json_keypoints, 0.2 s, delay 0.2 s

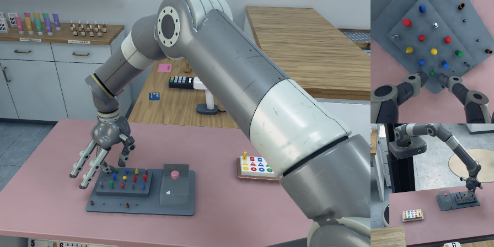R 684 284 65, 0 0 -100, -49 87 0, 15, tips 0 -20 176, 30 125 157, 0 18 178, -30 125 156. Base. Camera -74 253 697, 81 -21 -55, -24 -97 1
{"arm": {"points": [684.1, 283.5, 185.1, 692.9, 268.6, 65.1, 675.9, 299.3, 65.1], "thumb": [0.0, -20.2, 176.1], "index": [30.3, 124.6, 156.9], "middle": [0.0, 18.2, 178.3], "ring": [-30.3, 125.2, 156.3]}, "base": [0.0, 0.0, 0.000]}

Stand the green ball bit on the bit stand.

{"arm": {"points": [683.3, 284.0, 168.9, 692.2, 269.2, 48.8, 674.9, 299.6, 48.9], "thumb": [0.0, -19.5, 175.9], "index": [30.3, 125.1, 156.4], "middle": [0.0, 18.3, 178.3], "ring": [-30.3, 126.0, 156.3]}}
